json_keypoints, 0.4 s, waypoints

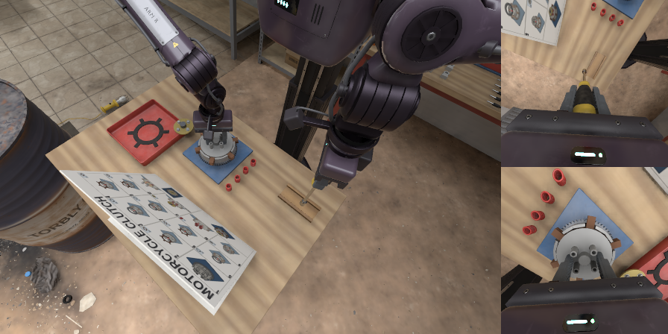R 341 -92 919, 1 0 -100, 71 -71 1, 44. L 359 247 1142, -1 1 -100, -94 -34 0, 29. Base. Camera 611 255 1539, -38 -28 -88, -65 76 4
{"right": {"points": [339.7, -92.6, 1039.4, 317.9, -69.8, 919.2, 363.4, -115.2, 919.5]}, "left": {"points": [359.6, 246.4, 1262.4, 335.8, 238.9, 1142.5, 382.0, 255.5, 1142.3]}, "base": [0.0, 0.0, 0.000]}

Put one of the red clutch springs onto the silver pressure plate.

{"right": {"points": [341.0, -87.6, 1072.4, 322.4, -69.3, 952.3, 361.3, -105.5, 952.5]}, "left": {"points": [359.6, 246.2, 1262.8, 349.4, 243.7, 1142.8, 368.4, 250.5, 1142.7]}, "base": [0.0, 0.1, 0.000]}
